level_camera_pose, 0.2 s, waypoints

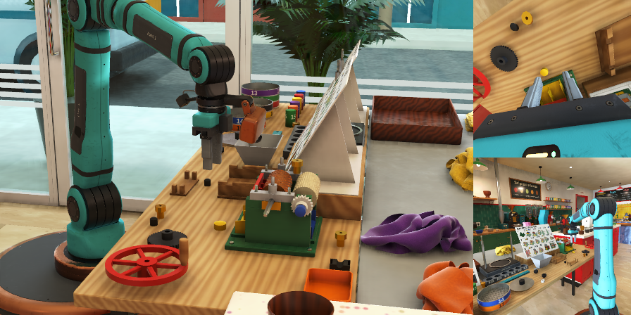R -53 488 1542, 0 100 0, 39 0 92, 40. Base. Camera 1414, 0 30 96, 100 -1 0
R487622636500600500539500592040 B500500500

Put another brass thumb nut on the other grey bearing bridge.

R478626637500600500506500600040
